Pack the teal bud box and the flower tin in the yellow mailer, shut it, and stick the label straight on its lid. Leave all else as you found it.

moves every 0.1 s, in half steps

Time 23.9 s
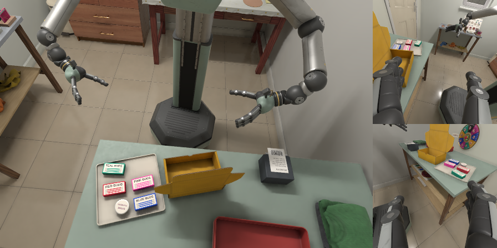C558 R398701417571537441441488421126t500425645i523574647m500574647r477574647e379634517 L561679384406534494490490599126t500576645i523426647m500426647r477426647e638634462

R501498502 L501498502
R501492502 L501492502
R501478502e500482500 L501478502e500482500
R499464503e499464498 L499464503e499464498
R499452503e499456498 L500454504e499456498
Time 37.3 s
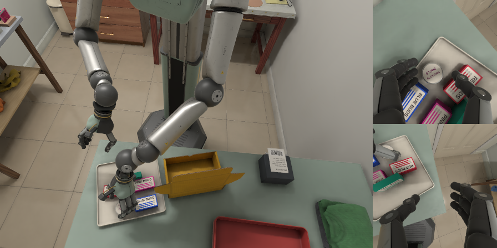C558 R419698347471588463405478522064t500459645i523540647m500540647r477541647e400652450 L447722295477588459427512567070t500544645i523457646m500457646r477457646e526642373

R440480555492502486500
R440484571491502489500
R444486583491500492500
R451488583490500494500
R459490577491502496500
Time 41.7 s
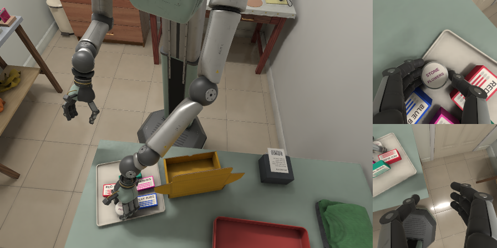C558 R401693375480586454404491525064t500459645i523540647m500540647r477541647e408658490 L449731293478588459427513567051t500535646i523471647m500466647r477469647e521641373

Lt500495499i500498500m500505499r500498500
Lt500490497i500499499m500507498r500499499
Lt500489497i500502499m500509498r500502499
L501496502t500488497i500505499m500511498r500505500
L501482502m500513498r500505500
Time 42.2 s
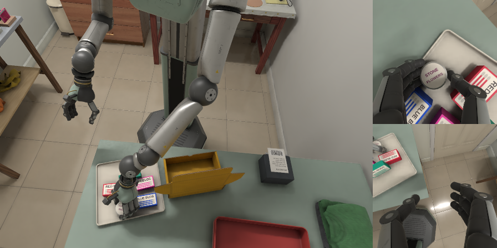C558 R401694375480586454404491525064t500459645i523540647m500540647r477541647e408658490 L449731293478588459427513567051t500533645i523472646m500464647r477468646e521641373

L501462502t500490498
L501438502499500503500e531500494
L499420505498500504500e538502494
L487414517491498512500e547512510
L473416534484496521500e552520523
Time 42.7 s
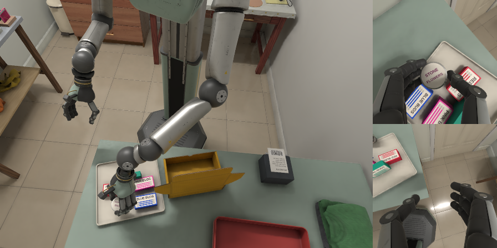C558 R401694375480586454404491525064t500459645i523540647m500540647r477541647e408658490 L447715295474586456426511566051t500533645i523474646m500464647r477468647e531643373

L464410541479496528500e554520527
L461412545477496529500e550514522
L464412550477494529500e544510516
L473412553481490527500e537506513
L487412558485484522500e532502507
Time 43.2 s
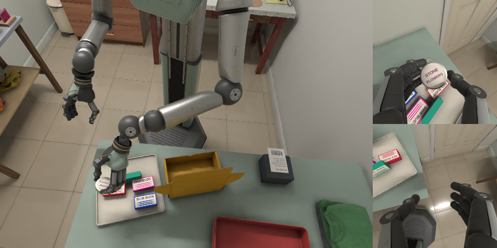C558 R401693375480586454404491525064t500459645i523540647m500540647r477541647e408658490 L437690307457567439420504560051t500533645i523475646m500464647r477468647e545647379

L503418561489480518500e528496500
L516442553497482511500e521494497
L528462544505484504500e517494497
L542480541510484497500
L556492542512486493500
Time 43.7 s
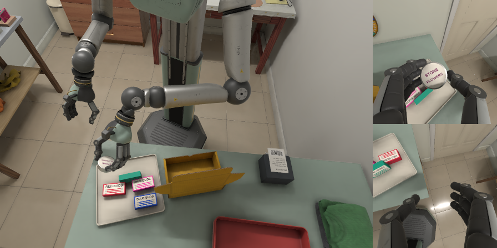C558 R401693375480586454404491525064t500459645i523540647m500540647r477541647e408658490 L443676321463564432411498546051t500533645i523475646m500464647r477468647e552645379

L571506544515490487500
L585520548521492481500
L589532546521500481500
L587544543519508480500
L583550540516516479500
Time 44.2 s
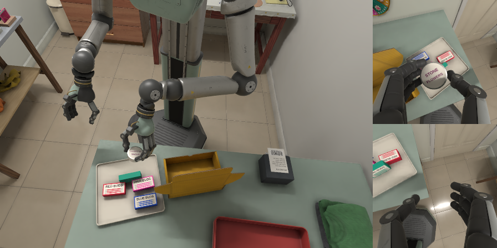C558 R401693375480586454404491525064t500459645i523540647m500540647r477541647e408658490 L465683333476579444410504544051t500533645i523475646m500464647r477468647e562652398

L575550535513520483500
L560542528511516487500
L540530518506512490500
L520514507
L508504502
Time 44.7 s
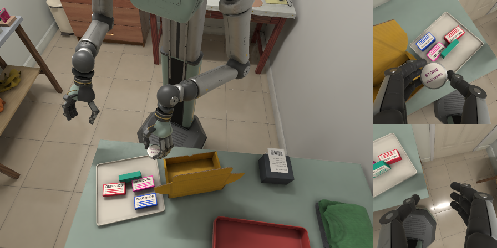C558 R401693375480586454404491525064t500459645i523540647m500540647r477541647e408658490 L478693340478586454418509556051t500533645i523475646m500464647r477468647e561658422

hold
L501498502500500500500
hold
hold
hold
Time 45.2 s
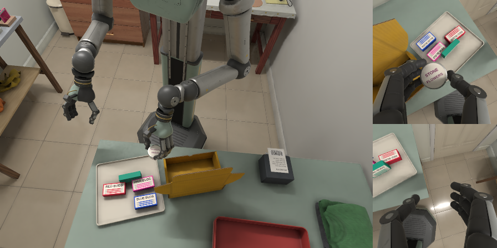C558 R401693375480586454404491525064t500459645i523540647m500540647r477541647e408658490 L479693339478586454418509556051t500533645i523475646m500464647r477468647e561658423

hold
L500498500
L498498501
hold
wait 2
B500500503
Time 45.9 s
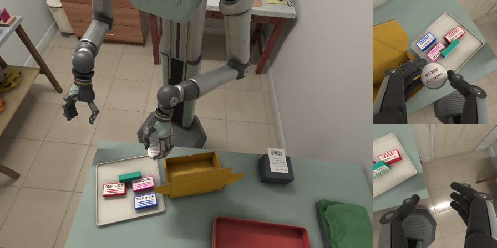C558 R401693375480586454404491525064t500459645i523540647m500540647r477541647e408658490 L478693339478586454418509556051t500533645i523475646m500464647r477468647e561658422

B499500513
B498500528
B497501542
B496501553
B496501562
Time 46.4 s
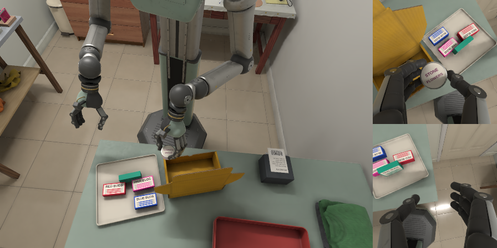C558 R411694367485586452402491515064t500459645i523540647m500540647r477541647e406658481 L491693340483586452413509548051t500533645i523475646m500464647r477468647e567658432

B496500568
B495500572
B495501572
B495501567
B496501561
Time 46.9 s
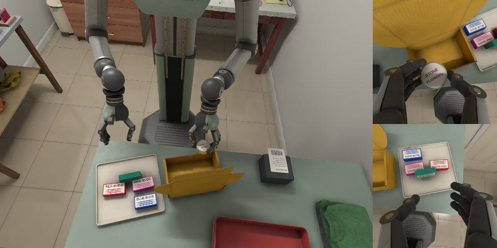C558 R444693351499586450401491487064t500459645i523540647m500540647r477541647e407658461 L529693348497586449403509521051t500533645i523475646m500464647r477468647e575658456

B496500554
B497500542
B498500527
B499500513
hold
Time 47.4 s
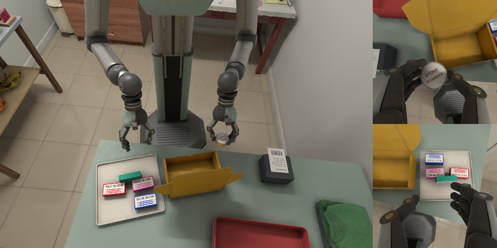C558 R461693347506586450404491473064t500459645i523540647m500540647r477541647e409658450 L546693356504586449401509507051t500533645i523475646m500464647r477468647e576658469

hold
hold
hold
R498504501498494504500t500501500i500499500m500499500 L493502495500496500500
R496512500498488508500t500504500i500496500m500496500r500496500 L484508488500492500500
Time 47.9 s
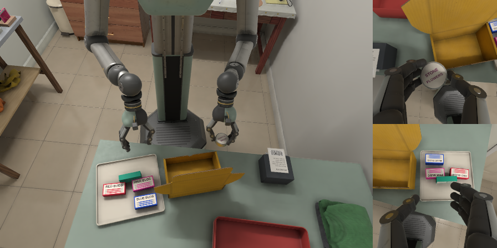C558 R461694347506586449405490472064t500459645i523540647m500540647r477541647e408657450 L545694355504586449401509506051t500533645i523475646m500464647r477468647e578658467

R493520500495482512500t500508500i500492500m500492500r500492500 L480512481502490499500
R493524500493476516500t500505500i500490500m500490500r500489500 L478514478503490501500
R488528500494472517500t500505500i500495500m500495500r500495500 L471518473503486501500
R488530500495470519500t500505500i500495500m500495500r500495500 L464522470503484498500
R489528501495468519500t500504500i500499500m500499500r500499500 L467522466503482498500
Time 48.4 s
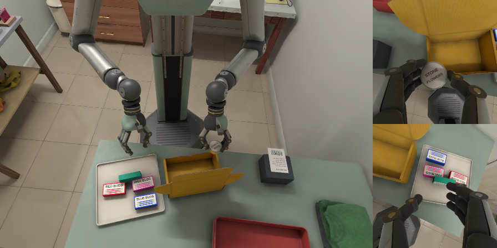C558 R459701347505584447416474452049t500465645i523532647m500532647r477532647e395652444 L539699348512587452401510494051t500533645i523475646m500464647r477468647e583655451

R488526500494470517500t500501500i500498500m500498500r500498500 L467522466504482500500
R488524502497470518500t500502500 L464524465503482501500
R486522503498468517500t500506498i500497499m500497499r500497499 L465524467502482499500
R485518506500468516500t500502500i500499500m500499500r500499500 L473528469502484499500
R485512506500468516500e480484489 L481530474502488499500
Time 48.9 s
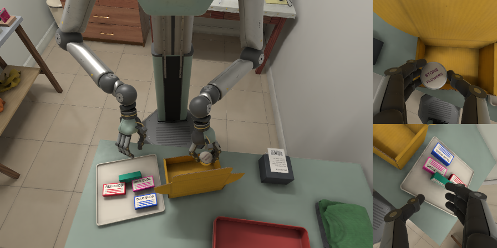C558 R455707347506584446437461433042t500469645i523529646m500529646r477530646e387647440 L531705339520588457403511479051t500533645i523475646m500464647r477468647e575654434

R485506506503468514500e482486489 L486534480502492499500
R485500506506468510500t500499500 L494534481
R484494504508466509500 L498538485500498500500
R487492501509468508500 L500536488
R488494491514468508500 L502536492
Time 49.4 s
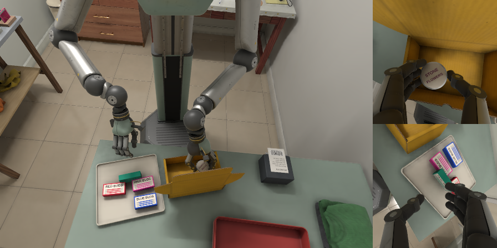C558 R451708348513587453466459415043t500469645i523529647m500529647r477530647e384644437 L529715333523588459405513473051t500533645i523475646m500464647r477468647e568654429

R492498482514468508500 L501534495
R494502469515468510500 L503536498
R496506461514468513500 L502534499e491502496
R499510454514468513500 L500532500e493500495
R503516450512468514500 L502528499
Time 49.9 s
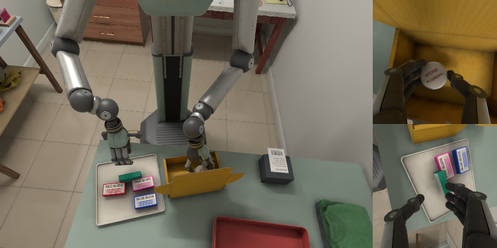C558 R449710339517594471499471404043t500469645i523529647m500529647r477530647e391644419 L529726331523588459404512473051t500533645i523475646m500464647r477468647e565654428

R503520445511470515500 L503526501
R503522450510472513500 L502522503
R503516461508478509500 L500516504
R501510474504486507500 L499514503
R501504490501494506500
